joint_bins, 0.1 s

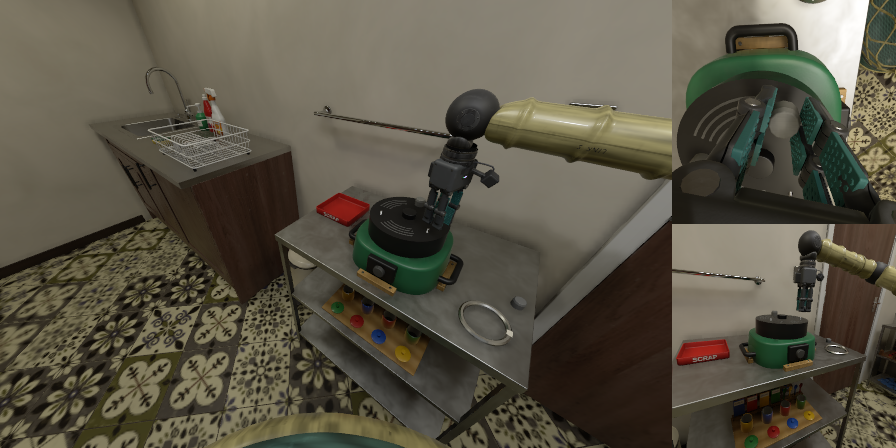R joints 121 49 79 115 113 94 -156, 625 -176 209, 0 -1 -100, -65 76 0, 26. Torso joints 466. Camera 136 12 529, 79 11 -60, 14 -99 0

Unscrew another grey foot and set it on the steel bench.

134 136 122 131 128 130 163 0 128
